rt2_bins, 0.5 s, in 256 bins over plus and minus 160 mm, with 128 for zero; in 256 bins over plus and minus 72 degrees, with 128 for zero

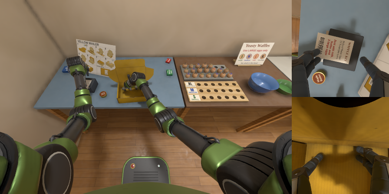R 702 128 842, 40 5 -91, 24 -97 5, 82, tips 0 -53 146, 12 46 147, -12 46 146. L 724 488 934, -1 24 -97, 100 5 0, 100, tips 0 59 145, 12 -58 147, -12 -58 147. Base. Camera 104 0 1574, 57 0 -82, 0 -100 0

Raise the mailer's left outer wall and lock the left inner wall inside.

0 128 129 128 128 128 128 94 128 133 128 128 128 127 128 128 128 128 128 128 128 128 128 53 128 128 128 128 128 128 128 128 128 128 128 128
